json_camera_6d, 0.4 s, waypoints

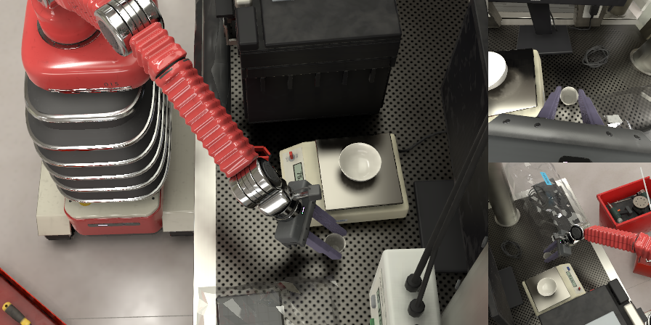R 196 171 1721, 64 48 60, -25 87 -42, 43. Camera 1696, -4 -45 -89
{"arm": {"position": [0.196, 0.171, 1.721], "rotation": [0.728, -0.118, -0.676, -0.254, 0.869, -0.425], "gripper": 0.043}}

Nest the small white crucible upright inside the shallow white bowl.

{"arm": {"position": [0.195, 0.142, 1.677], "rotation": [0.728, -0.118, -0.676, -0.254, 0.869, -0.425], "gripper": 0.030}}
